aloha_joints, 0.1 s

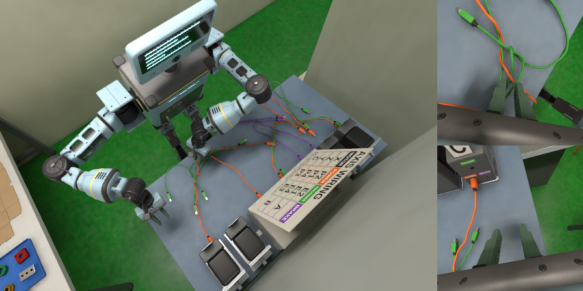R joints 113 82 -94 123 67 -65 45, 486 -403 158, 51 0 -86, 0 -100 0, 31. L joints 120 1 -109 112 77 -56 42, 334 -112 82, 9 -29 -95, -96 -28 0, 15. Torso joints 440. Base. Camera 805 -272 1198, -37 23 -90, 64 76 -7
[2.090, 0.023, -1.901, 1.958, 1.339, -0.983, 0.733, 0.14, 1.977, 1.438, -1.636, 2.139, 1.169, -1.126, 0.790, 0.29, 0.440, 0.000, 0.000, 0.000]

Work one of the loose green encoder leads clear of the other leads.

[2.060, -0.026, -1.903, 1.897, 1.351, -0.967, 0.659, 0.14, 1.973, 1.448, -1.639, 2.133, 1.185, -1.124, 0.772, 0.29, 0.441, 0.000, 0.000, 0.000]
